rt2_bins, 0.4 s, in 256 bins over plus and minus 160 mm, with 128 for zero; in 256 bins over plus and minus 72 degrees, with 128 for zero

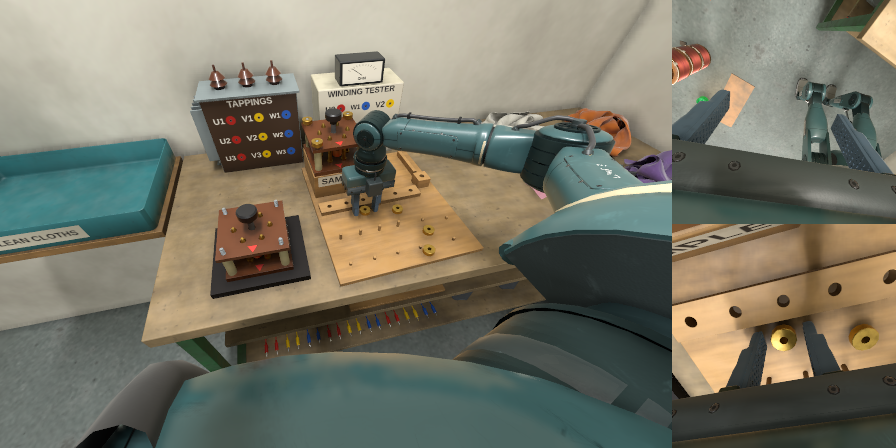R 490 -349 30, 0 -1 -100, -24 -97 1, 40. L 332 365 313, 0 0 -100, 0 -100 0, 110. Base. Head -30 48. Camera 98 -39 514, 58 -34 -74, -50 -87 0

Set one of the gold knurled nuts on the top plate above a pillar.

0 128 129 128 128 128 128 254 128 128 128 128 128 128 0 128 128 128 128 128
